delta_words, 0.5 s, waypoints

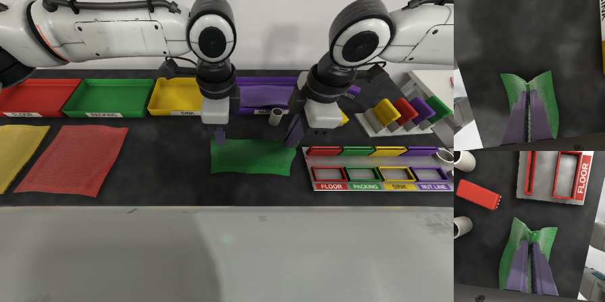R 172 362 241, 0 100 0, -4 0 -100, 6. L -18 361 249, 1 100 0, 4 -1 100, 5. Base. Head 0 60. Camera 465, 0 87 50, 100 0 0

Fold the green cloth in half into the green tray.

R up 73 tipaway 0 open 1 L up 72 near 1 tipaway 0 close 5 B500500500
